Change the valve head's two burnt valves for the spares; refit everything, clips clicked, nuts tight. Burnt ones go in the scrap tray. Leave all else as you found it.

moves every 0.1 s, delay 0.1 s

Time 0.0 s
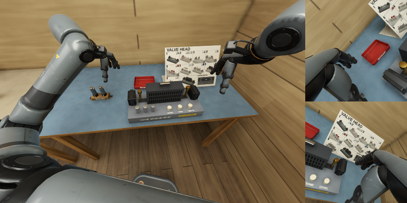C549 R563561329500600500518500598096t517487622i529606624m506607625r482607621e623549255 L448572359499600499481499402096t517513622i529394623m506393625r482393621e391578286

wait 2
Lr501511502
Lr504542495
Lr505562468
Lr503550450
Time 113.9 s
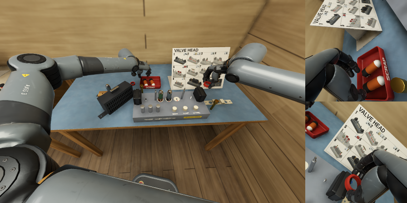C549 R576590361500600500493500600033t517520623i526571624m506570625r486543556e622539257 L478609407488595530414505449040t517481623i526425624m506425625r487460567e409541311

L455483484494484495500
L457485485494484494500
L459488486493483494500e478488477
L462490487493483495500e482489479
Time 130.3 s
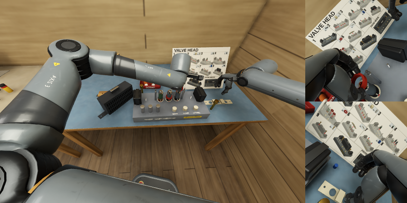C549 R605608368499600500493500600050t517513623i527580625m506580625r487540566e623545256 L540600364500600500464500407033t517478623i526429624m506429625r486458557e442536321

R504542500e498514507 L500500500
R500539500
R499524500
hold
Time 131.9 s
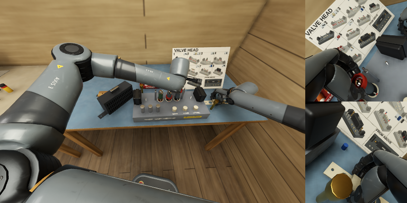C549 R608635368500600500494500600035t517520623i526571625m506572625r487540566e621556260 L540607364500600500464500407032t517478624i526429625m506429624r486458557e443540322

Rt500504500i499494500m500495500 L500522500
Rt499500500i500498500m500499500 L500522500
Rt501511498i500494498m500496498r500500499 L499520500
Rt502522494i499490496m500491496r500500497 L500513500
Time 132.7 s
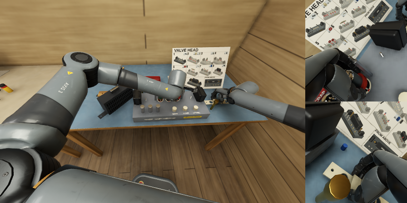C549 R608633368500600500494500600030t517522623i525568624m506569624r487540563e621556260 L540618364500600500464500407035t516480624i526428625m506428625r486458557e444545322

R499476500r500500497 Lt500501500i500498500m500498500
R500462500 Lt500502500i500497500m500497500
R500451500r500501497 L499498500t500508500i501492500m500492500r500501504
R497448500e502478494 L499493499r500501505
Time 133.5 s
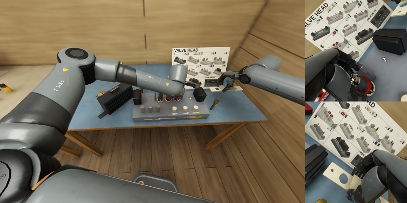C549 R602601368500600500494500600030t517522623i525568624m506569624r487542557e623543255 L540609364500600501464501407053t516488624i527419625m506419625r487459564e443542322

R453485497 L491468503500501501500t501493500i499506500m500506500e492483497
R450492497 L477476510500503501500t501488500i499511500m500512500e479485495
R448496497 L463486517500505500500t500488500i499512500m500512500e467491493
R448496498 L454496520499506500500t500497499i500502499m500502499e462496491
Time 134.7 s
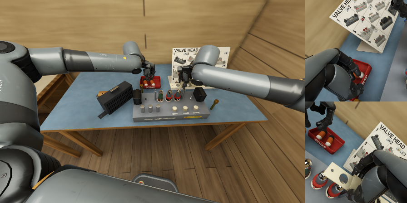C549 R536592363500600500494500600030t517522623i525568624m506569624r487542557e608544279 L489599386500600500444500417022t517472623i525434625m506433625r487460567e408533308

R453501497 L451502521500506500500
R459508497 L451502521500506500500
R472510498 L451503521500506501500
R487506499 L451503522501506501500e495504497
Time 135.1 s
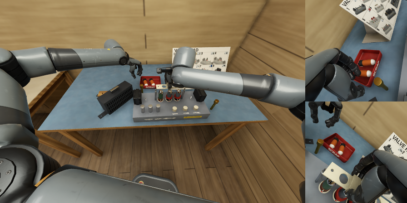C549 R519594362500600499493501600030t517522623i525568624m506569624r487542557e599545288 L468600396500600500437500423024t516474624i525433625m506433625r487460567e403535304

L451504522501506500500e497506499
L452505521500506500500e501510503
L455512519500506501500
L460521518500506501500
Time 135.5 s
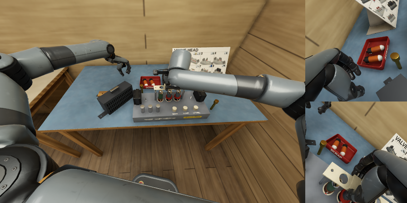C549 R518595362500600500493500600030t517522623i525568624m506569624r487542557e598545289 L447603405500600500430500428024t516474624i525433625m506433625r487460567e402539306

L470530514500504501500
L483538508
L493542503
L498544500e508518506
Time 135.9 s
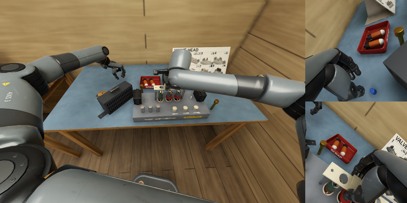C549 R518595362500600500493500600030t517522623i525568624m506569624r487542557e598545288 L438619409500600500427500431024t516474624i525433625m506433625r487460567e406549309

L499534500
L500517500
hold
hold
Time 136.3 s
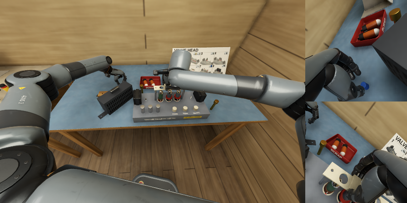C549 R518595362500600500493500600030t517522623i525568624m506569624r487542557e598546288 L438628408500600500428500431024t516474624i525433625m506433625r487460567e408553310

hold
hold
R500501501500501498500
R499502501499502497500
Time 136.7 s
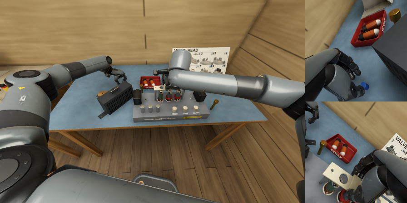C549 R518595362500600500493500600030t517522623i525568624m506569624r487542557e598546288 L438628408500600500428500431024t516474624i525433625m506433625r487460567e408553310

R498503501498503496500
R498503501498503496500t504528491m500487496r500501499
R499504501
R500505501 L500500500
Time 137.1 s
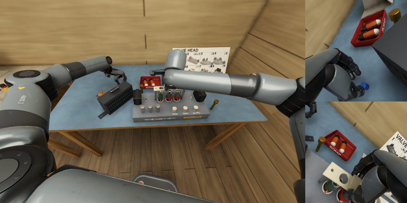C549 R518597362505600497497503600030t517522623i525569624m506569625r486543556e595545291 L438628408500600500428500431024t516474624i525433625m506433625r487460567e408553310

R501506500
R500506500
hold
hold
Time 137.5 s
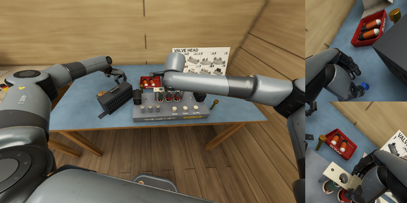C549 R518599363505600497497503600030t517522623i525569625m506569625r486543556e594546291 L438628409499600500428500431024t516474624i525433625m506433625r487460567e408553310

hold
R500505500t504531490i499483495m500485494 L499511499
R500509500t503524493i499487497m500489496 L498522499t500496500i500503500m500504500
R500508500t501508498i500496499m500496499 L499521499t500493500i499505500m500506500
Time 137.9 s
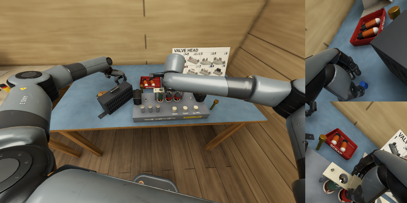C549 R518601363505600497497503600030t517522623i525569625m506569624r486543556e594547291 L438633408500600500428500431023t516473624i525434625m506434625r487460567e409555311

R500504500t500499500i500501500m500501500 L499513501i499506500m500506500
Ri500502500m500502501 L500508500t501498499i500501499m500502499
Rt500499500i500502500m500502500 L500505500t501491498i500505499m500505498r500500499
Rt500499500i500502500m500502500 Lt500499500i500502500m500502500r500500499
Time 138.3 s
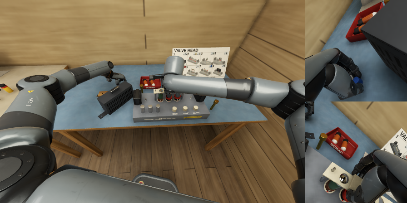C549 R518602363505600497497503600034t517520623i526570625m506571625r486543556e594548291 L438637408500600500428500431012t517467623i525438624m506439624r487460567e410558311

Rt500496500i501505500m500506500r500499502 Lt501493498i500504499m500504499
R500495500t500492500i501509500m500509500r500499505 L500500500t502482493i499509497m500509496r500500497
R500490500t500494500r500500506 Lt503478491i499510496m500510495
R500486500t500498500r500499505 Lt502483493i499509497m500508496r500500497
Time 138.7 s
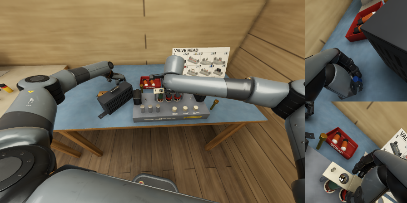C549 R518601363505600497497503600047t517514623i526578625m506578625r487542560e594548291 L438637408500600500428500431005t517463622i525440624m506442624r487460564e410558311

R503484500500499500500t500506500i500496500m500496500r500498506 Lt501484494m500509496r500500497
R515483505500497500500t500512500i499490500m500490500e512490492 L500494500t501486495m500508497r500500497
R530484510500495501500t500512500i499488500m500488500e519489486 L501489500t501487495i499508497m500507497r500500497
R542491514500493501500t500508499i500497499m500497499 L501485500t501489496r500500497
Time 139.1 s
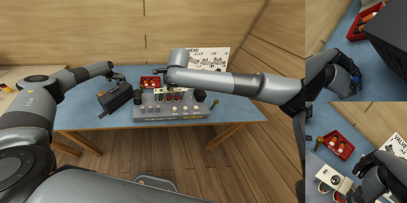C549 R524594365505600498493503600031t517523623i526571625m506571625r487540566e599543288 L438635408500600500428500431005t517463622i525440624m506442624r487460560e410557311

R547499515500491501500t500499500i500498500m500499500 L501482499t501491497i500506498m500506497
R549502516500491501500t500501500i500498500m500498500 L500470499m500505498r500499498
R549503516501491501500t501508498i500494499m500494498r500500499 L499457499t501491497e490477495
R549503516501491501500t500500501i500499500m500498500r500501500 L502450498500500499500r500499499e491474493
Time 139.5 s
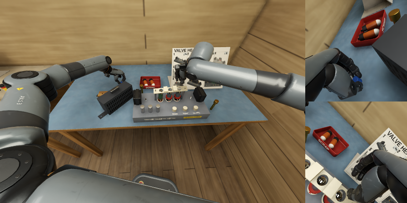C549 R544594372504600498480502598024t517527623i525567624m506567624r487540566e608544280 L438622408499600500428500431006t517464622i525441624m506442624r487459557e406550309

R549502516500491502500t500503500i500498500m500498500 L507451494e491475493
R549502516500491502500t501513497i499493499m500494499r500500498 L517457488500498500500t501490497r500499499
R549503516500491501500t500503500i500499500m500499500r500499500 L526465482500496500500
R548504515501491501500t499495501i500503501m500503501r500500501 L534476476499493500500
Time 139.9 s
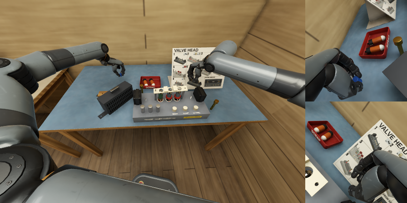C549 R565595379502600499467502594011t518535622i525562624m506563623r487540565e612545275 L444604404500600501430500429006t517464623i525441624m506442624r486458556e401539304

R548506515501491501500t499491502e500503501 L538484473499492500500
R545512515500490501500 L541491472500492500500
R541520514500490501500i500501500 L541494472500492499500
R530530510500494500500 L541495471499492499500e499490496
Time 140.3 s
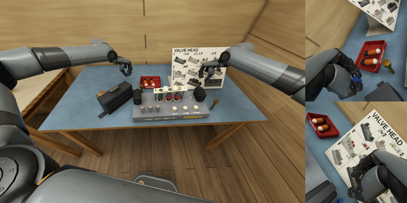C549 R582598385500600499455500589023t517527624i525567625m506567625r487541567e611546276 L459599394499600501438500422006t517464623i525441624m506442624r486458556e398534300

R520536507 L541495471499492499500
R510539503 L541494471500492500500t501491497i500505499
R504541501 L541495471500492500500
R500542500 L541494471499493499500
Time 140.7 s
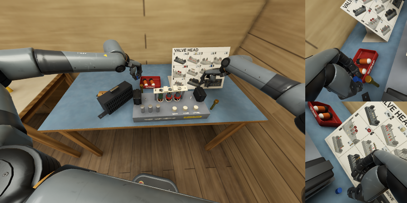C549 R589616388500600499452500588024t517527624i525567625m506567625r487541567e607556280 L479596380499600501449500414006t517464623i525440624m506442624r486458556e399531300

R500540500e494515503 L541495471499493499500t501492498m500504498
R500525500 L541494472500492500500t501493498i500504498
L541495472500492500500t500494498e519497515
L536502474500493500500i500503499m500503499e520499515
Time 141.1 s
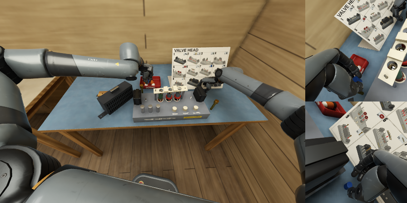C549 R589628388500600499452500588024t517527624i525567625m506567625r487541567e606560280 L494594369500600500457500410006t517464623i525441624m506442624r486458556e403531304

L529509479499495500500t500492498i500504499e518503514
R500500500 L517508488t501489497i500505499m500505498e512503509
L506503497500499499500i500506498
Lt501491497
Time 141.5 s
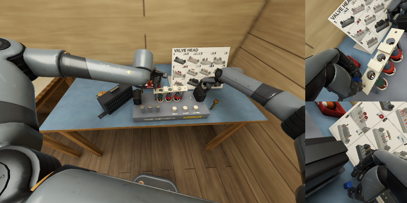C549 R589628388500600500452500588024t517527624i525567625m506567625r487541567e606560281 L504596362500600500463500407006t517463623i525440624m506442624r486458556e410531309

Lt501493498i500505499m500505498
Lt501495498i500503499m500504498
Lt500496499m500503499
R500496500t500495500i501505500m500505500 Lt500497499i500502499m500502499r500500501
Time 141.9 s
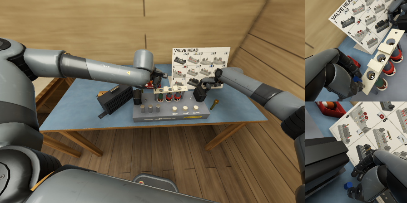C549 R589628388500600500452500588024t517527624i525567625m506567625r487541567e606560281 L505596362500600500463500407007t517464623i525440624m506442624r486458556e410532309

R500489500t500489500i501511500m500511500 Lt500495499i500503499
R500477500t500485500i501515500m500515500 Lt500494498m500503499
R500462500t500487500i501512500m500512500 Lt500493498
R495454498i501507500m500507500 Lr500500499
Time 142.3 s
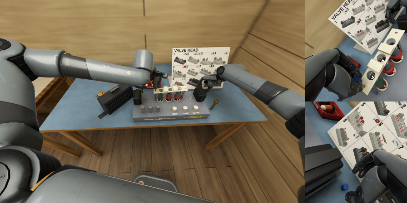C549 R589618388500600500452500588053t517512624i527582625m506582625r487541567e607557279 L504596362500600500463500407007t517464623i525440624m506441624r486458557e410532309

R488454493e510477491
R478460488e511478489 Lt501494498
R469469483e510482489
R462476481
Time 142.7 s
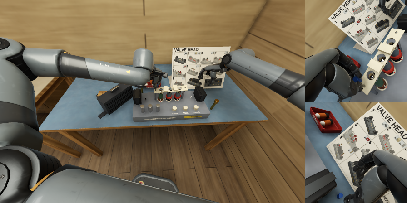C549 R581601383500600500452500588059t517509624i527585625m506585625r487541567e612547275 L504596362500600500463500407007t517464623i525440624m506441624r486458556e410531309

R459484479
R458486478 Lt501493498i500504499m500505498
R458488478 Li500505499
R457487477
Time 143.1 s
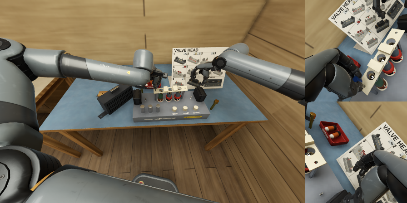C549 R565595375500600500453500588059t517509624i527585625m506585625r487541567e614545272 L504596362500600500463500407006t517464623i525440624m506442624r486458556e410531309

R457487477 Lm500504498r500499500
R460492479e498493502 Lt500494499i500503499m500503499
R465501482 Lt500495499
R476509488 Lt500496499i500502499m500502499r500500501
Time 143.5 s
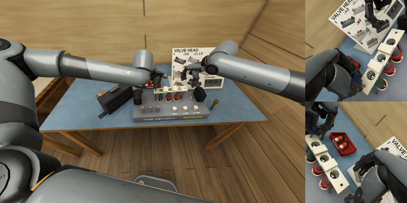C549 R548591365500600500452501588059t517509624i527585625m506585625r487541567e614542272 L505596362500600500463500407007t517465623i525441624m506442624r486457556e410532309

R489514494 Lt500497499i500501499m500502499r500501502
R498517499 Lt500498499m500501499r500501503
R500518500 Lt500499500i500501500r500501503
R500515501 Lt500496499i500502500
